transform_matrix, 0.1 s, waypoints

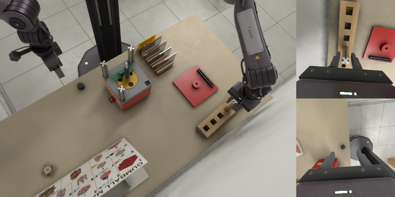R 357 -204 1002, 0 0 -100, -91 -42 -1, 70. L 581 481 897, 0 0 -100, -86 -50 0, 34. Base. Camera 816 9 1783, -34 13 -93, 18 98 7
right matrix: 0.420 -0.908 0.004 0.357 -0.908 -0.420 0.003 -0.204 -0.001 -0.005 -1.000 1.002; gripper: 0.070
left matrix: 0.504 -0.863 -0.001 0.581 -0.863 -0.504 -0.001 0.481 0.000 0.002 -1.000 0.897; gripper: 0.034
base: 0.000 0.000 0.000

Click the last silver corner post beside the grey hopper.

right matrix: 0.420 -0.907 0.001 0.357 -0.907 -0.420 0.006 -0.204 -0.005 -0.003 -1.000 1.002
left matrix: 0.498 -0.867 0.004 0.582 -0.867 -0.498 0.002 0.481 0.000 -0.005 -1.000 0.897; gripper: 0.000
